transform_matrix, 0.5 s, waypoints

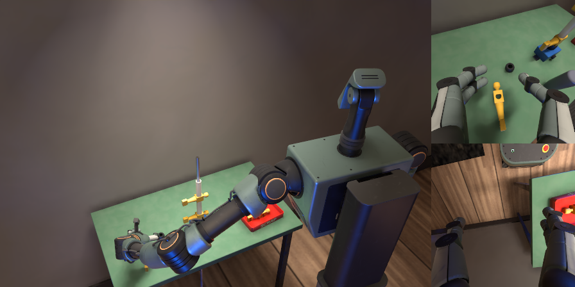R 401 -201 154, 0 0 -100, 0 100 0, 126, tips 0 -75 146, 12 74 147, -12 74 147. L 404 579 120, 67 -38 -63, -44 -89 7, 52, tips 0 35 145, 12 -35 147, -12 -34 146. Base. Camera -681 652 1422, 74 -25 -62, -32 -95 0
right matrix: -1.000 0.000 -0.002 0.401 0.000 1.000 -0.001 -0.201 0.002 -0.001 -1.000 0.154; gripper: 0.126; thumb: 0.000 -0.075 0.146; index: 0.012 0.074 0.147; middle: -0.012 0.074 0.147
left matrix: 0.593 -0.442 0.674 0.404 -0.236 -0.895 -0.379 0.579 0.770 0.066 -0.635 0.120; gripper: 0.052; thumb: 0.000 0.035 0.145; index: 0.012 -0.035 0.147; middle: -0.012 -0.034 0.146
base: 0.000 0.000 0.000

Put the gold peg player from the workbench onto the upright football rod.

right matrix: -1.000 0.000 -0.002 0.401 0.000 1.000 0.000 -0.201 0.002 0.000 -1.000 0.154
left matrix: 0.721 -0.247 0.647 0.354 -0.182 -0.969 -0.167 0.596 0.669 0.003 -0.744 0.061; middle: -0.012 -0.035 0.146
